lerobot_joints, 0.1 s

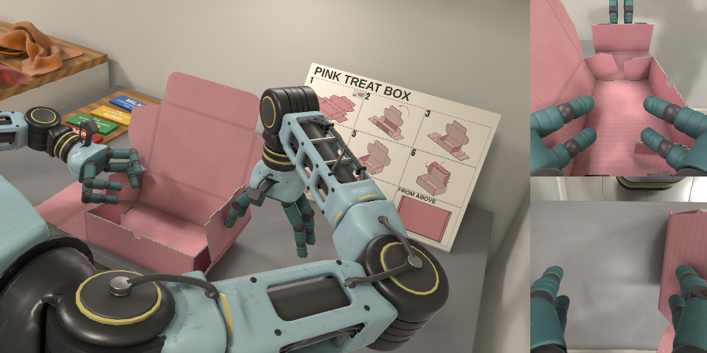R joints 79 44 -70 98 83 -103 -39, 491 -192 124, 0 0 -100, -1 100 0, 112, tips 19 -66 131, 19 68 130, -19 66 131, -19 -66 131. L joints 45 53 -58 88 140 -59 1, 492 102 87, 2 -96 -27, -100 -2 -2, 44, tips 18 30 114, 19 -30 114, -19 -30 114, -19 31 114. Torso joints 586. Base. Camera -106 -411 633, 78 32 -54, 44 -89 11
{"right_j1.pos": 78.6, "right_j2.pos": 44.0, "right_j3.pos": -70.2, "right_j4.pos": 97.7, "right_j5.pos": 83.4, "right_j6.pos": -102.9, "right_j7.pos": -39.0, "right_grip.pos": 100, "right_thumb_x.pos": 18.7, "right_thumb_y.pos": -66.3, "right_thumb_z.pos": 131.3, "right_index_x.pos": 18.6, "right_index_y.pos": 67.6, "right_index_z.pos": 130.3, "right_middle_x.pos": -18.6, "right_middle_y.pos": 66.2, "right_middle_z.pos": 130.6, "right_ring_x.pos": -18.6, "right_ring_y.pos": -66.0, "right_ring_z.pos": 131.2, "left_j1.pos": 45.2, "left_j2.pos": 52.7, "left_j3.pos": -58.1, "left_j4.pos": 88.1, "left_j5.pos": 140.1, "left_j6.pos": -58.7, "left_j7.pos": 0.8, "left_grip.pos": 39, "left_thumb_x.pos": 18.5, "left_thumb_y.pos": 30.2, "left_thumb_z.pos": 114.5, "left_index_x.pos": 18.6, "left_index_y.pos": -29.9, "left_index_z.pos": 114.3, "left_middle_x.pos": -18.6, "left_middle_y.pos": -30.1, "left_middle_z.pos": 113.9, "left_ring_x.pos": -18.6, "left_ring_y.pos": 30.6, "left_ring_z.pos": 114.1, "t1.pos": 586.0, "forward.pos": 0.0, "left.pos": 0.0, "turn_left.pos": 0.0}

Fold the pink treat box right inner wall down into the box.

{"right_j1.pos": 78.6, "right_j2.pos": 43.9, "right_j3.pos": -70.3, "right_j4.pos": 97.5, "right_j5.pos": 83.3, "right_j6.pos": -102.9, "right_j7.pos": -39.0, "right_grip.pos": 100, "right_thumb_x.pos": 18.7, "right_thumb_y.pos": -65.3, "right_thumb_z.pos": 131.3, "right_index_x.pos": 18.6, "right_index_y.pos": 66.6, "right_index_z.pos": 130.3, "right_middle_x.pos": -18.6, "right_middle_y.pos": 64.2, "right_middle_z.pos": 131.6, "right_ring_x.pos": -18.6, "right_ring_y.pos": -65.0, "right_ring_z.pos": 131.2, "left_j1.pos": 44.8, "left_j2.pos": 52.0, "left_j3.pos": -58.0, "left_j4.pos": 87.0, "left_j5.pos": 140.9, "left_j6.pos": -59.5, "left_j7.pos": 0.4, "left_grip.pos": 39, "left_thumb_x.pos": 18.8, "left_thumb_y.pos": 29.9, "left_thumb_z.pos": 114.3, "left_index_x.pos": 18.6, "left_index_y.pos": -30.1, "left_index_z.pos": 113.8, "left_middle_x.pos": -18.6, "left_middle_y.pos": -42.6, "left_middle_z.pos": 112.0, "left_ring_x.pos": -18.6, "left_ring_y.pos": 51.4, "left_ring_z.pos": 109.7, "t1.pos": 585.7, "forward.pos": 0.1, "left.pos": -0.1, "turn_left.pos": 0.0}
